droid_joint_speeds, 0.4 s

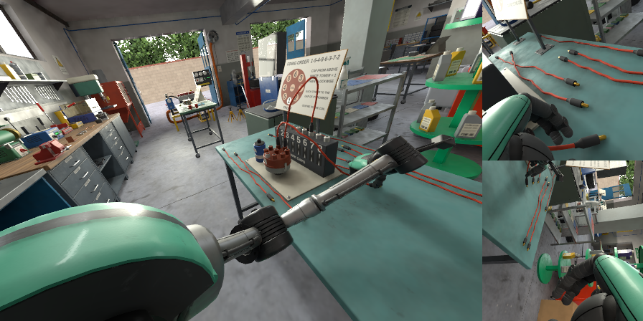R joints 48 62 23 120 83 -101 -39, 447 -381 1138, 54 -30 -78, 56 82 8, 24, tips 15 27 124, 24 66 126, 6 66 126, -10 41 65, -22 39 59. L joints 61 10 -32 77 -8 -92 77, 707 171 853, 27 -8 -96, -61 -79 -11, 24, tips 14 -27 124, 24 -66 126, 6 -66 125, -10 -40 66, -21 -39 60. Torso joints 172. Base. Head 51 22. Camera 157 72 1240, 49 72 -49, 76 -63 -17

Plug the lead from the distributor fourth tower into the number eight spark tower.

[0.00, 0.00, 0.00, 0.00, 0.00, 0.00, 0.00, 0.76, 0.000, 0.000, 0.000, 0.000, 0.000, 0.000, 0.000, 0.000, 0.000, 0.000, 0.000, 0.000, 0.000, 0.000, 0.000, 0.13, -0.07, -0.05, -0.22, -0.01, -0.05, -0.09, 0.75, 0.000, 0.000, 0.000, 0.000, 0.000, 0.000, 0.000, 0.000, 0.000, 0.000, 0.000, 0.000, 0.000, 0.000, 0.000, 0.000, 0.000, 0.000, 0.000, 0.00, 0.00]
